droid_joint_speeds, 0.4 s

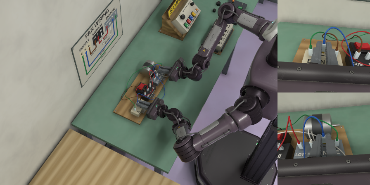R joints 84 21 -125 101 0 -76 -58, 592 -27 77, 94 0 -35, 0 -100 0, 8. L joints 62 54 -118 103 58 -42 -116, 593 230 75, 98 0 -18, 0 -100 0, 8. Torso joints 701. Base. Camera 88 1097 1667, 28 -48 -83, -88 -48 -2

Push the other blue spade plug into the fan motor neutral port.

[0.00, 0.00, 0.00, 0.00, 0.00, 0.00, 0.00, 1.00, -0.05, -0.06, -0.01, -0.08, 0.09, 0.04, -0.01, 1.00, 0.000, 0.000, 0.000, 0.000]
